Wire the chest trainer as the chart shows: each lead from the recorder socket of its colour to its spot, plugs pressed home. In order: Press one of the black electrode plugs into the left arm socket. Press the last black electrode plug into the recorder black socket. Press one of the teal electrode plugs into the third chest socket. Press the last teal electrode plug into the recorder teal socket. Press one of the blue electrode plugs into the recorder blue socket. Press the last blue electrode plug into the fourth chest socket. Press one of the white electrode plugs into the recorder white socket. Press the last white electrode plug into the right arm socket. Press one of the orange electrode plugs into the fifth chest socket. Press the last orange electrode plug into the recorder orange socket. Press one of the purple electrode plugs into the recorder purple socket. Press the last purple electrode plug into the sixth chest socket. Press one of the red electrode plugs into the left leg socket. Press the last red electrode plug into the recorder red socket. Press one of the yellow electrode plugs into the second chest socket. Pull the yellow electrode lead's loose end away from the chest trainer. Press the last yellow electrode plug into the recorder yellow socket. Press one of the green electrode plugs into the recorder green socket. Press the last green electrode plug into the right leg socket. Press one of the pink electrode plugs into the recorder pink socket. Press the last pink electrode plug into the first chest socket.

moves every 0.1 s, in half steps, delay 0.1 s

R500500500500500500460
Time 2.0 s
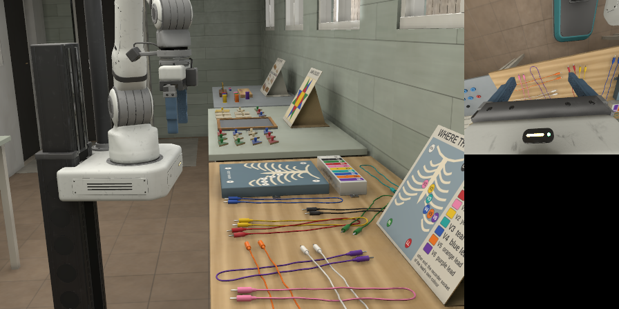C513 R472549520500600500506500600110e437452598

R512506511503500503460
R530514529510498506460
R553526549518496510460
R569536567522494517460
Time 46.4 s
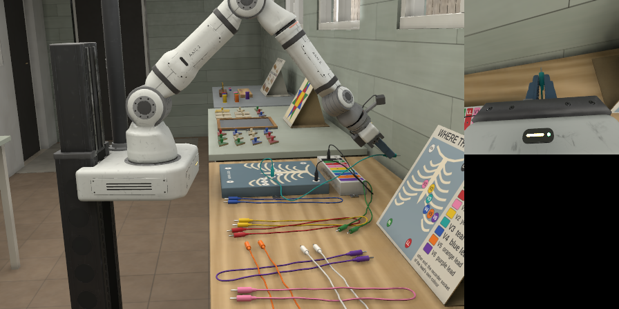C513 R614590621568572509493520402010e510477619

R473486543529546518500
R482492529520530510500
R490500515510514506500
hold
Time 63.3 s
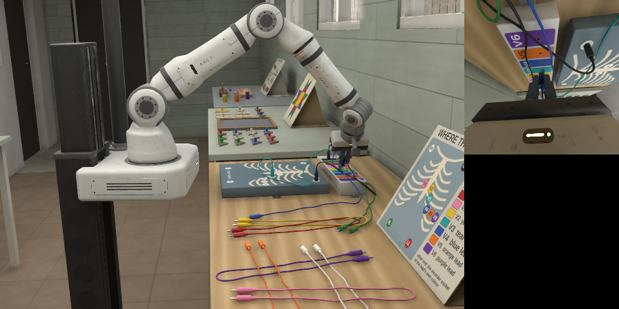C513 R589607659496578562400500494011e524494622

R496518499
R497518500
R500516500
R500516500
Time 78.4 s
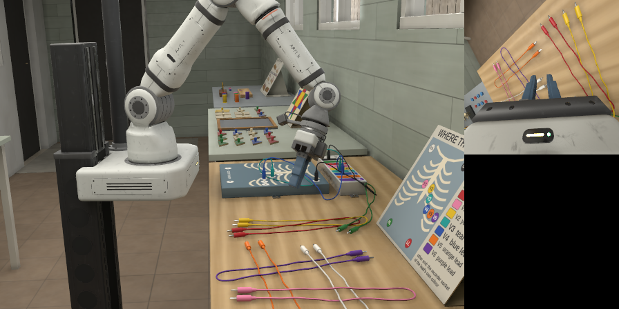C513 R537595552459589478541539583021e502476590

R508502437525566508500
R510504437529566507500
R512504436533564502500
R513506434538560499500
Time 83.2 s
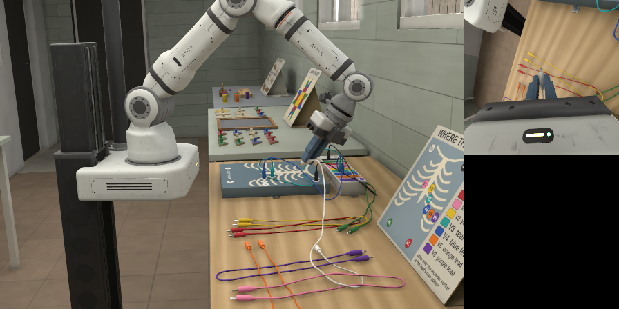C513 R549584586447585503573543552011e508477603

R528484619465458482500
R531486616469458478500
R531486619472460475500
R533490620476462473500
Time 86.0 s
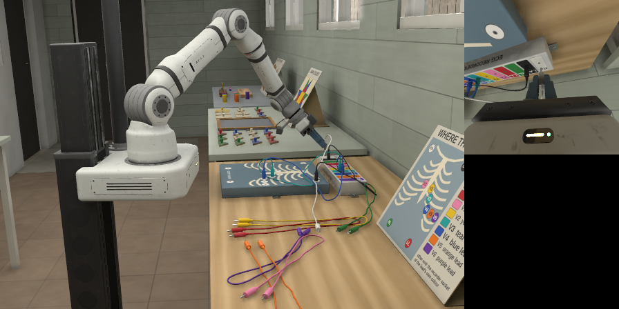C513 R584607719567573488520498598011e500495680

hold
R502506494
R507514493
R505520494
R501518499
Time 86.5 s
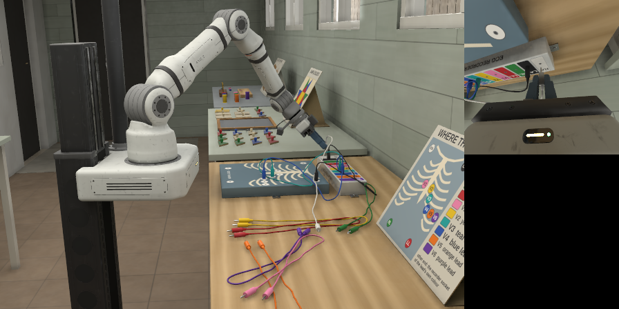C513 R585609718567573488520499598011e501496680

R500516500
R500516500
R500512500
hold
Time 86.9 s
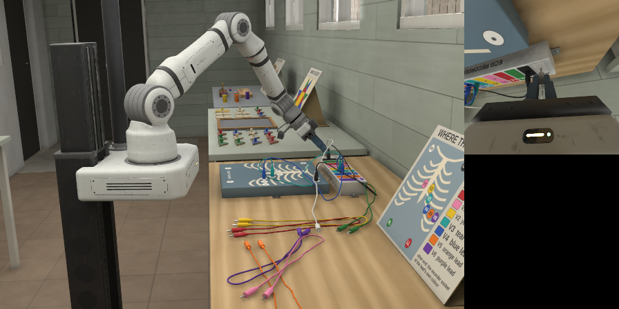C513 R585611718568573488520498598011e502498681

hold
hold
R500508500
R500514500
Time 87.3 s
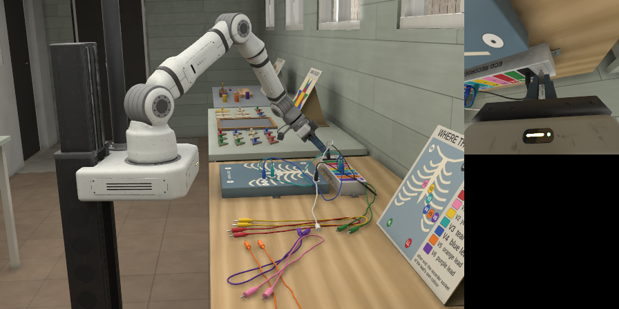C513 R585612718568573488520498598011e502498681

R500518500
R500520500
hold
hold
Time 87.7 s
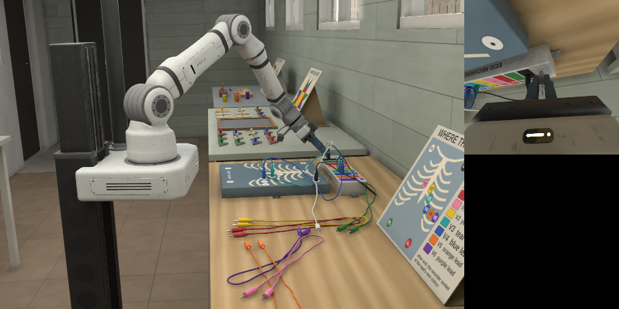C513 R585614718568572487520498598011e502499682

hold
R500514500
R500518500
hold
hold
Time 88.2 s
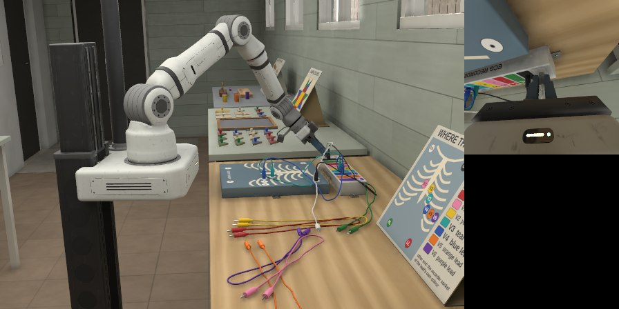C513 R585614718568572487520498598011e502500682

R500508500
R500500500502500504510
R500498500
hold
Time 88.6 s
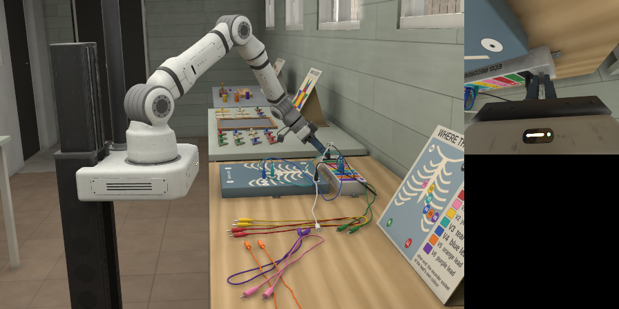C513 R585614718567573487520498598011e502499682

hold
R497496500
R480480501
R463458505
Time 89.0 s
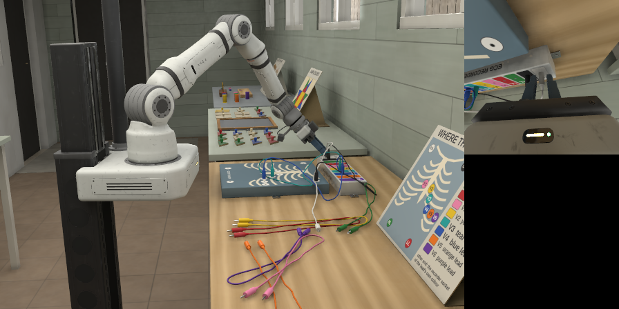C513 R584613718567573488520498598021e501498681

R447434509
R444418506
R461402490497496497500
R481396464490490496500
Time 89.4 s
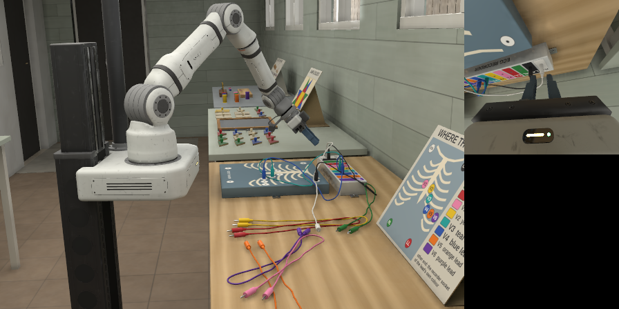C513 R574599719567573488519498598021e492484677

R488422426472482502500
R488458393454476510500
R487490376443472516500
R487502370439472521500
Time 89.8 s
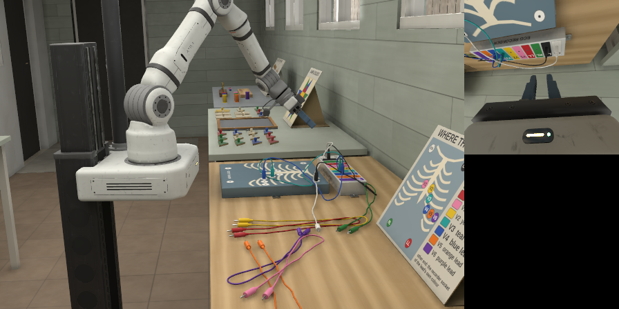C513 R572585703567572482505521598021e487473667

R485508369439472526500
R485510369439474529500
R484510368442474532500
R484510368445474534500
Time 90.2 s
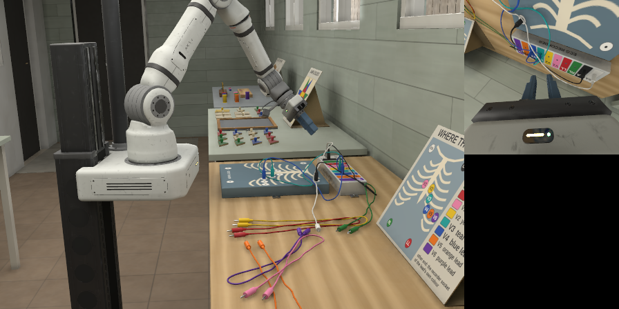C513 R569587676560572464479557579021e489470659

R482508366447474539500
R482508366449476540500
R482508369452478543500
R482510369455480548500
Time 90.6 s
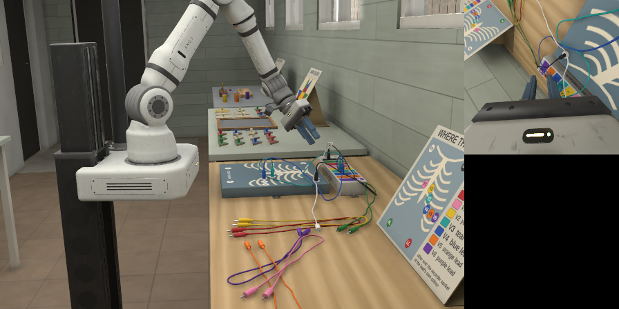C513 R565588649548571448449571549021e492469651

R481508368458482551500
R481508368462484552500
R481508371466484553500
R481510371471486554500
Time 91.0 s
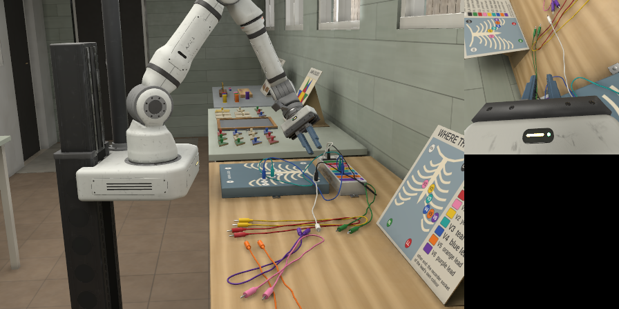C513 R561590622531568433421557522021e498470642

R480516375475488555500
R481524379479490554500
R484544392483490549500
R487562406488492543500
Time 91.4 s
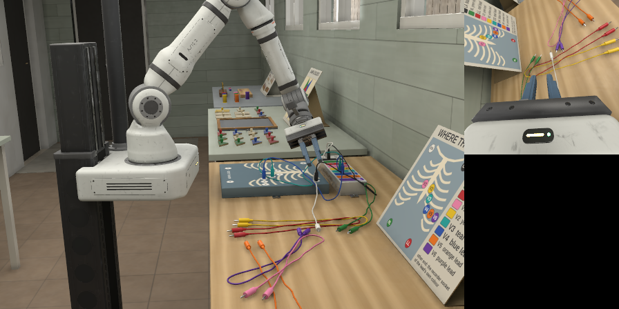C513 R557594597511565425403525507021e507475631

R490580427491494535500
R494588447494498524500
R497582468498498514500
R499564483499500507500
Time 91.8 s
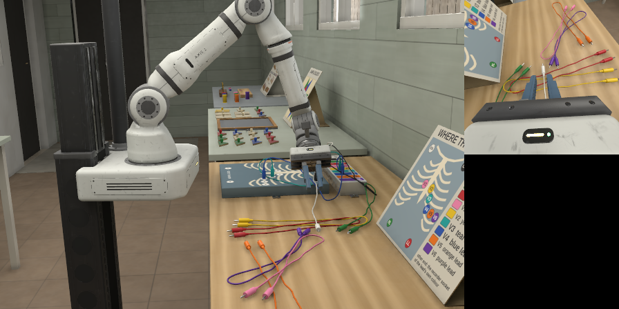C513 R555610583499562421400502504021e520489626

R498534493500500503500
R499512499
hold
hold
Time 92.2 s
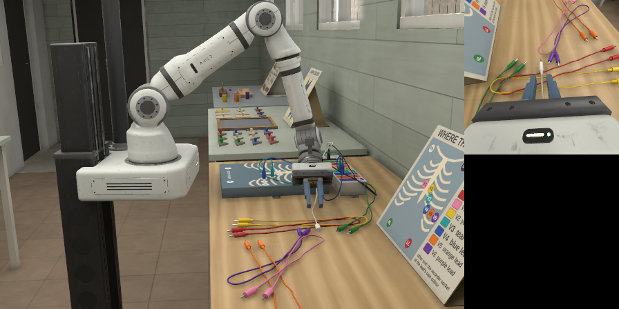C513 R554617581497562421400500503021e523492625

R500508482
R500516460
R501524442500498500500
R501526439
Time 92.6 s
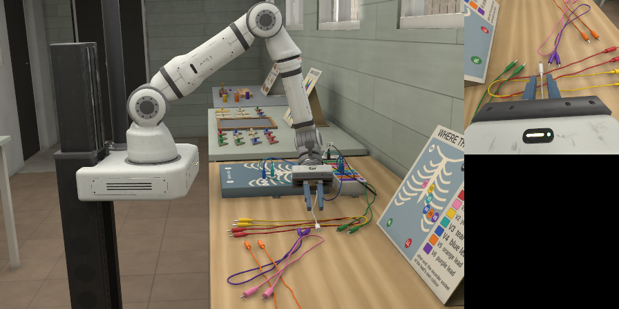C513 R554619576497562422400500503021e525494620

R500532452
R502534470
R501528487
R500516497
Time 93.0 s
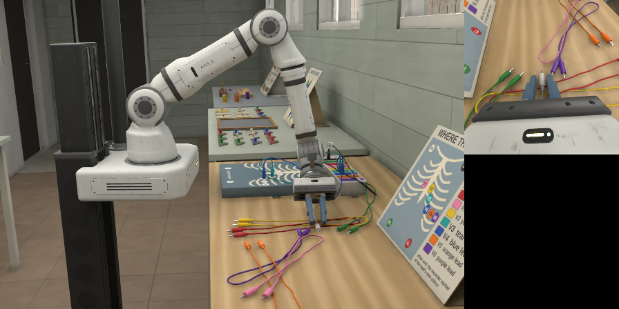C513 R555626567498562421400500502021e528500615

hold
R499506499500500500480
hold
R500508500
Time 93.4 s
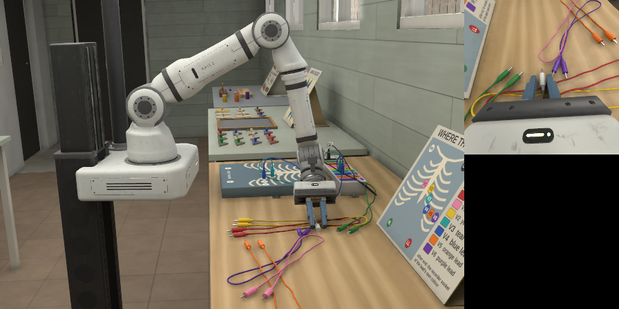C513 R554626567498561421400500503015e528500615

hold
hold
hold
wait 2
R506478500
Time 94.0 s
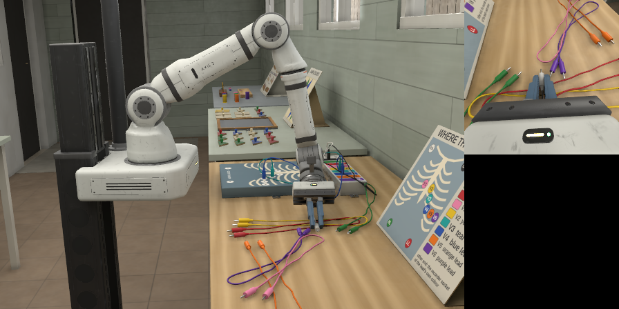C513 R554626567497561421400499503010e528501615

R506446500
R500406503
R496382510500502497500
R499376528502504489500
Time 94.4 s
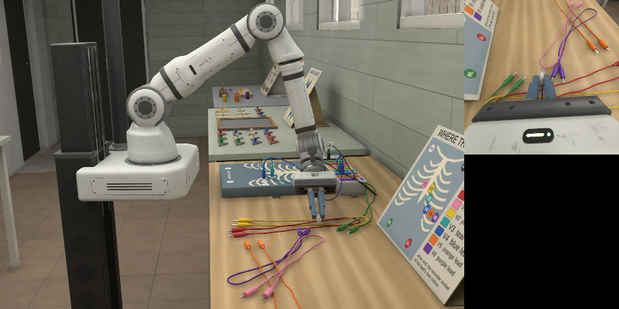C513 R555613568499562421400501502010e519487616

R502384549504506477500
R505408582508510464500
R506434607513512452500
R507456624518514446500
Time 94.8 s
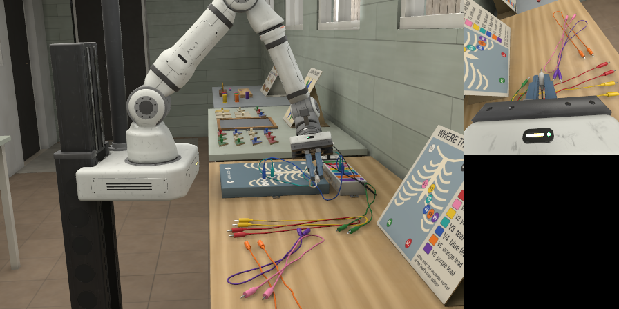C513 R555592580507564424402520508010e503471624

R508466633521516444500
R508474636526518443500
R510480637529518446500
R508482636535520448500
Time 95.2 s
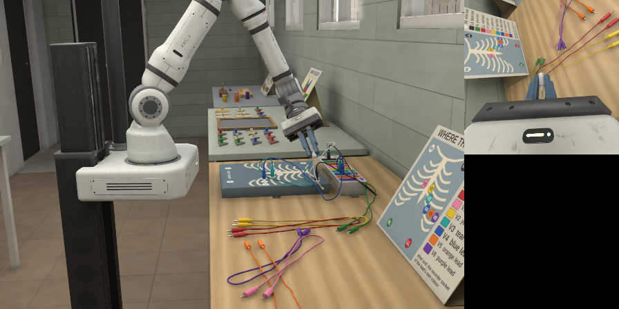C513 R557585607526569432419554524010e492464635

R508486638538520451500
R508488638541522454500
R508492638544524456500
R507494640547526459500
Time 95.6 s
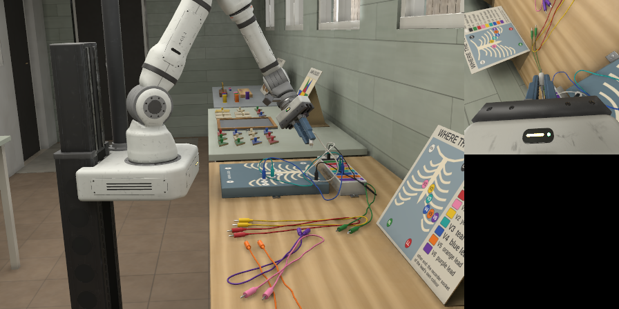C513 R559581636542573446446568550010e484462643

R507498640549526463500
R507500640552528466500
R507504640552530469500
R507506640554532473500
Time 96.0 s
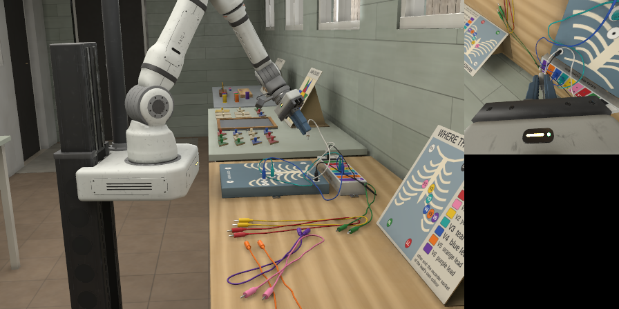C513 R560581664552576462476556580010e481463652

R507510640555532477500
R506514639555534480500
R504522634554534484500
R504546616546530487500
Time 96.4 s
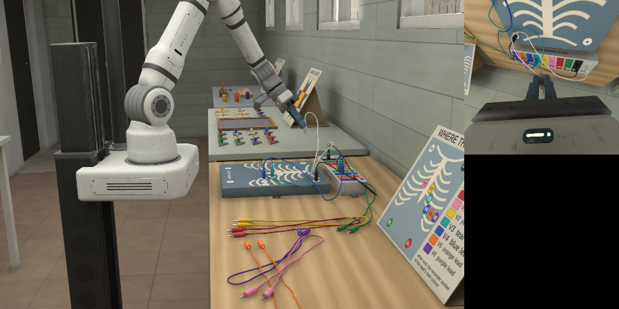C513 R561583692558578478504524597010e482468662

R504572586535522491500
R503594554524514494500
R503600527513508498500
R502590510506502500500
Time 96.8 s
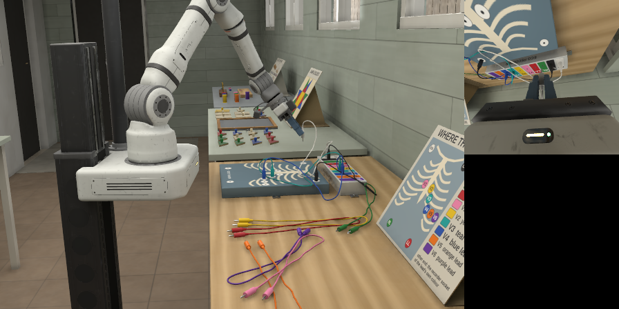C513 R561597708560579487520501598010e488478673

R500570503
R500538500
R500514500
hold
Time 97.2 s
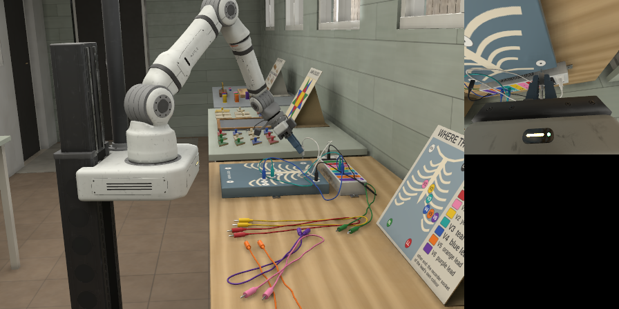C513 R562609709560579488520500598010e492484677

hold
R501508499
R501516499
R501518499
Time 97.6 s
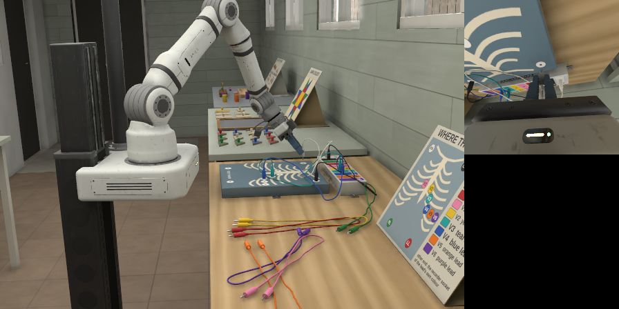C513 R562611708560579488520500598010e492485678

R501516499
R500516500
R500518500
hold
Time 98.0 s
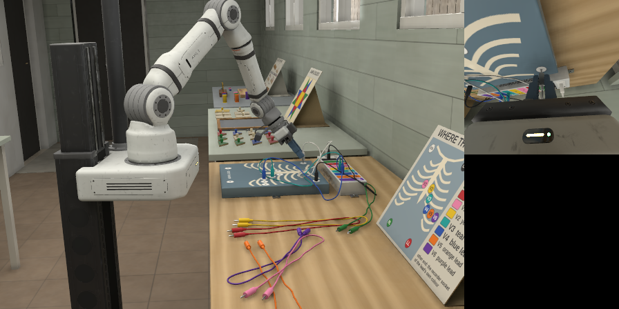C513 R562614708561579488520500598010e494487679

R500508500
hold
hold
R500510500
R500516500
